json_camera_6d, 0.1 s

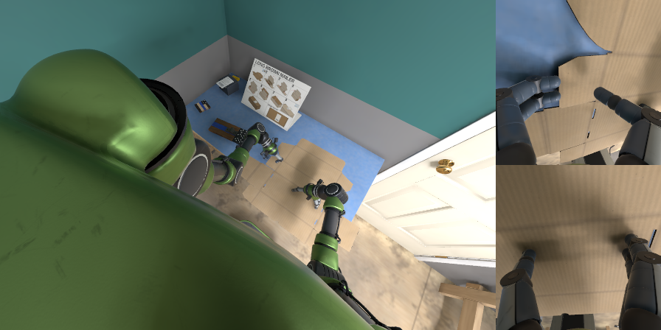R 321 184 925, 0 44 90, 80 54 -27, 126, tips 0 -75 145, 12 75 146, -12 75 147. L 155 -26 1025, 25 58 78, 76 38 -53, 44, tips 0 30 130, 12 -31 131, -12 -31 131. Base. Camera 1778, 0 -44 -90
{"right": {"position": [0.321, 0.184, 0.925], "rotation": [0.603, -0.719, 0.346, 0.798, 0.541, -0.265], "gripper": 0.126, "thumb": [0.000, -0.075, 0.145], "index": [0.012, 0.075, 0.146], "middle": [-0.012, 0.075, 0.147]}, "left": {"position": [0.155, -0.026, 1.025], "rotation": [0.600, -0.721, 0.348, 0.761, 0.380, -0.525], "gripper": 0.044, "thumb": [0.000, 0.030, 0.130], "index": [0.012, -0.031, 0.131], "middle": [-0.012, -0.031, 0.131]}, "base": [0.000, 0.000, 0.000]}

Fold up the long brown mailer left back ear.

{"right": {"position": [0.321, 0.189, 0.933], "rotation": [0.603, -0.718, 0.348, 0.798, 0.543, -0.262], "gripper": 0.118, "thumb": [0.000, -0.074, 0.146], "index": [0.012, 0.067, 0.149], "middle": [-0.012, 0.068, 0.149]}, "left": {"position": [0.158, -0.030, 1.012], "rotation": [0.600, -0.720, 0.349, 0.760, 0.378, -0.528], "gripper": 0.029, "thumb": [0.000, 0.031, 0.130], "index": [0.012, -0.027, 0.130], "middle": [-0.012, -0.027, 0.130]}, "base": [0.000, 0.000, 0.000]}
